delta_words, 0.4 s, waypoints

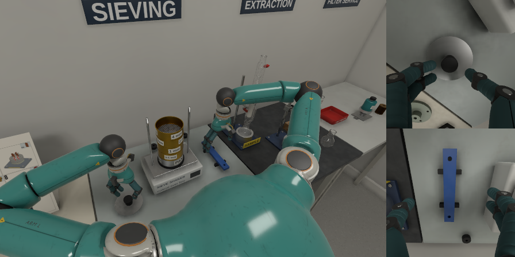R 135 619 672, 0 100 0, -85 0 -53, 116, tips 0 -67 146, 12 65 147, -12 66 147. L -216 658 432, 1 100 0, 95 -1 -30, 45, tips 0 32 145, 12 -30 146, -12 -30 146. Base. Camera 729, 2 63 78, 100 -4 0

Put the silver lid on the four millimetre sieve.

R down 44 cw 4 close 1t500500500i500501500m500499500 L right 0 tipaway 0 open 1t500500500i500500500m500500500 B500500500
